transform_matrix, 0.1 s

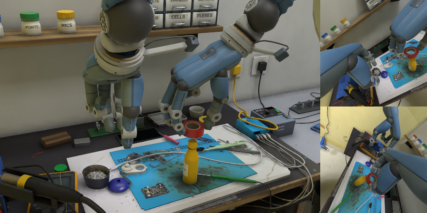R 532 178 180, 11 -1 -99, 20 98 2, 53, tips 27 34 198, 42 112 200, 11 114 200, -18 69 90. L 515 382 211, 0 -1 -100, -100 0 0, 56, tips 26 -34 198, 42 -116 200, 11 -116 200, -19 -65 106. Camera -136 594 584, 82 -39 -42, -42 -91 3
right matrix: -0.973 0.203 0.110 0.532 0.203 0.979 -0.006 0.178 -0.109 0.017 -0.994 0.180; gripper: 0.053; thumb: 0.027 0.034 0.198; index: 0.042 0.112 0.200; middle: 0.011 0.114 0.200; ring: -0.018 0.069 0.090
left matrix: -0.003 -1.000 -0.002 0.515 -1.000 0.003 -0.014 0.382 0.014 0.002 -1.000 0.211; gripper: 0.056; thumb: 0.026 -0.034 0.198; index: 0.042 -0.116 0.200; middle: 0.011 -0.116 0.200; ring: -0.019 -0.065 0.106

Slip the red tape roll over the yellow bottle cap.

right matrix: -0.976 0.197 0.097 0.511 0.197 0.980 -0.001 0.187 -0.095 0.018 -0.995 0.177; gripper: 0.038; thumb: 0.027 0.044 0.196; index: 0.041 0.108 0.199; middle: 0.011 0.108 0.198
left matrix: 0.001 -1.000 0.000 0.516 -1.000 -0.001 -0.002 0.388 0.002 0.000 -1.000 0.211; middle: 0.011 -0.116 0.199; ring: -0.018 -0.065 0.107
